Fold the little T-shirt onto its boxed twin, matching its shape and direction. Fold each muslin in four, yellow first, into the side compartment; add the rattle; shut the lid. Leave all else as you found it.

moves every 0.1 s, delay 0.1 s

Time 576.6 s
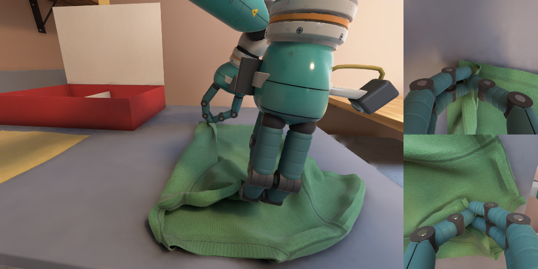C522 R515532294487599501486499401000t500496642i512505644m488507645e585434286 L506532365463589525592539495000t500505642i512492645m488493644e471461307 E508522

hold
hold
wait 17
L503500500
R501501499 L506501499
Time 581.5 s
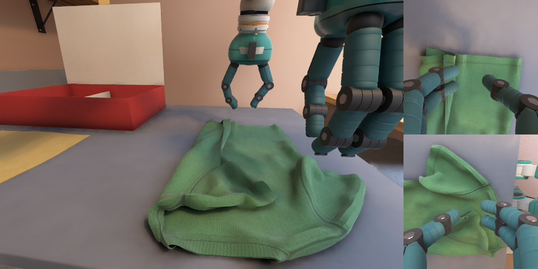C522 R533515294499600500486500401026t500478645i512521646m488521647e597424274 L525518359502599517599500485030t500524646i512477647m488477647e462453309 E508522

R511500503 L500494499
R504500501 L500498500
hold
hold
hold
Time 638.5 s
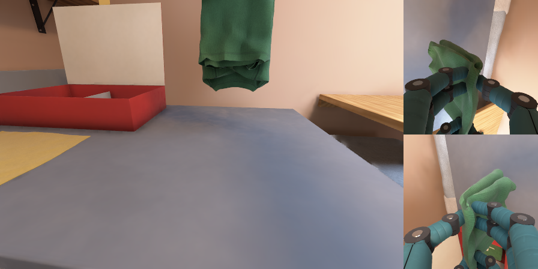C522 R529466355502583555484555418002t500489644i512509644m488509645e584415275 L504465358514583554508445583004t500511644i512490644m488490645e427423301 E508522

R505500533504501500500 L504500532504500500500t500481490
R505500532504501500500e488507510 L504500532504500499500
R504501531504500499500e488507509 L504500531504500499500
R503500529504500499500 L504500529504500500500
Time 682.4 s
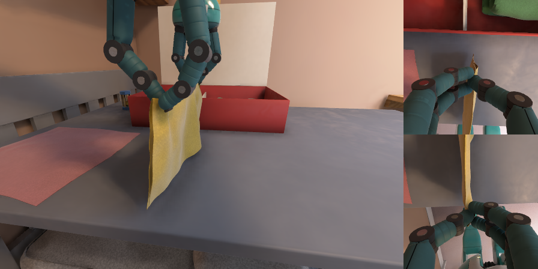C522 R490510295498600500599502485000t500495643i512505644m488507645e565438289 L497508347498600500599502485000t500505642i512496644m488496644e434452309 E508522

R509508499501500504500 L508506499503499503500
R509508499500500504500 L509506498502500503500
R511507498500500504500 L511507498502500503500
R512508498501500503500 L512508498502500504500
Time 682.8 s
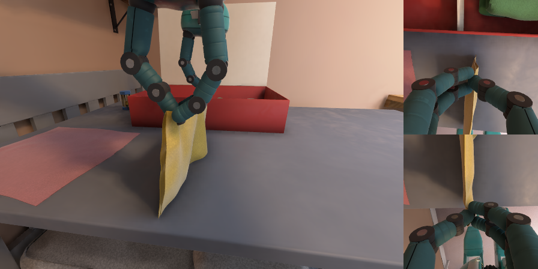C522 R494513295492600501599508485000t500495643i512505644m488507645e572441289 L501511346493600504599507486000t500505642i512496644m488496644e439453310 E508522

R513508498501500503500 L513508498502500504500
R513508498500500503500 L514508498502499503500
R514509498500500503500 L514509498502499503500
R514510498501500503500 L515510498502500503500
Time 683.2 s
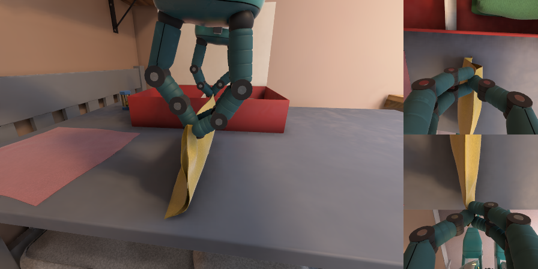C522 R500517294487599502598513485000t500495643i512505644m488507645e580444288 L507515345488599506598513487000t500505642i512496644m488496644e446454310 E508522

R515511498501500503500 L515511497502500503500
R514512498500500503500 L514512498502500503500
R514512498500500503500 L514513498502500502500
R514513498500500503500 L514513498502500502500
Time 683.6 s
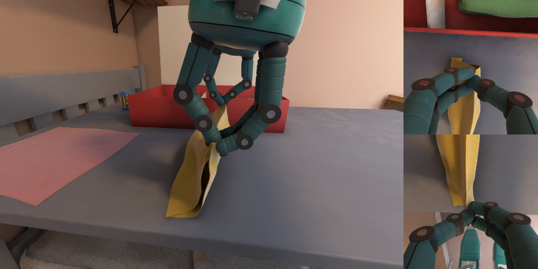C522 R505521293483599503597517485000t500495643i512505644m488507645e588447286 L512519345484598509598517487000t500505642i512496644m488496644e454457309 E508522

R514513498500500502500e515505494 L514513498502500502500
R513513498500500502500 L514513498501500502500
R513512498501500502500 L513513498501500502500
R513512498 L512512498
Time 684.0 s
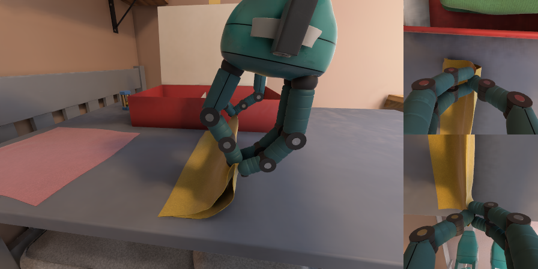C522 R511527292480598503597520485000t500495643i512505644m488507645e595450283 L518525344481598511597520488000t500505642i512496644m488496644e462460308 E508522

R512512498 L512512498
R512511499 L512512498
R511510499 L511511498
R511510498 L511509498
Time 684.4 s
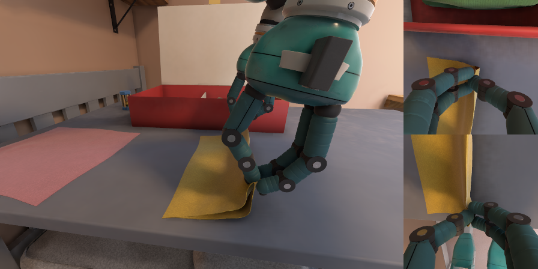C522 R516532291479598503597521485000t500495643i512505644m488507645e600453281 L523530343480597511597521488000t500505642i512496644m488496644e468463306 E508522

R510510498 L510509499
R509508499 L509509499
R508507499 L508508499
R507507499 L507507498
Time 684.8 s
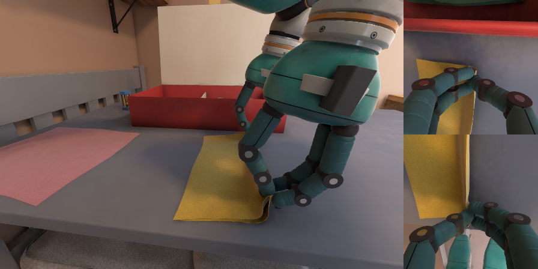C522 R521536291479598503597521485000t500495643i512505644m488507645e603455279 L528534342481597511597521488000t500505642i512496644m488496644e473466304 E508522

R506506499 L506506499
R505505499 L505505499
hold
hold
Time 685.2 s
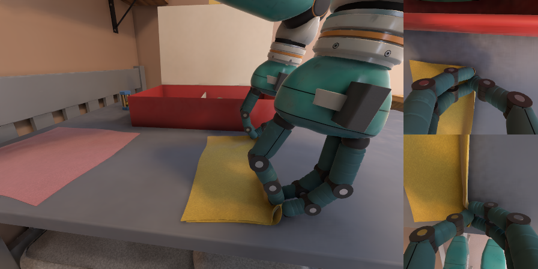C522 R523538290479598503597521486000t500495643i512505644m488507645e605456278 L530536342481597511597521488000t500505642i512496644m488496644e475468303 E508522

hold
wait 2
L501500500
hold
hold
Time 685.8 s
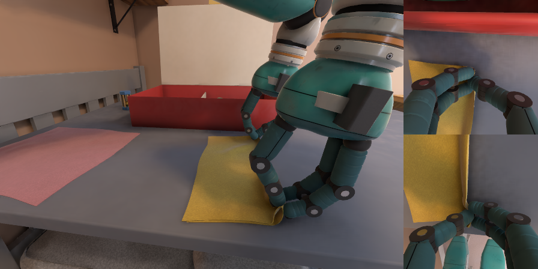C522 R523538290479598503597521485000t500495643i512505644m488507645e605456278 L530536342481597511597521488000t500505642i512496644m488496644e475468303 E508522

hold
hold
hold
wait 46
R501500501499500498500t500513493i500490496m500488495 L501499500499500498500t500487493i500510496m500510495
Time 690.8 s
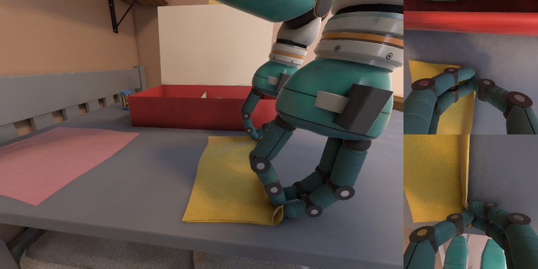C522 R523538290479598503597521485000t500495643i512505644m488507645e605456278 L530536342481597511597521488000t500505642i512496644m488496644e475468303 E508522

R503500501499500496500t500503498i500499499m500496498 L503499500498501497500t500497498i500501499m500502499
R503499500499500495500t500492502i500508502m500505501 L503499500497501496500t500508502i500491502m500492502
R502499500499500495500t500489503i500509503m500507502 L503499500497500496500t500510503i500491502m500491502
R502499500500500495500t500484503i500514502m500512502 L502499500498500496500t500516503i500486502m500485502
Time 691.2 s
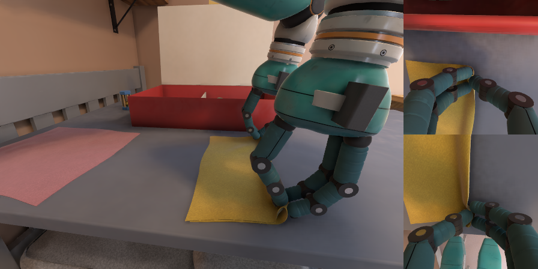C522 R524538290486599502598514485003t500490644i512510646m488510646e602455280 L531536342486599508598515486003t500510644i512490645m488491646e474468304 E508522

R502499500500500495500t500490502i500509501m500508501 L502500500498500495500t500510502i500491502m500490501
R502499499499500496500t500495500i500505500 L502499500497500495500t500505500m500495500
R503499499499500496500i500501500 L503499500497500496500i500499500
R507498499499499495500t500501500e497492501 L507498499498500496500
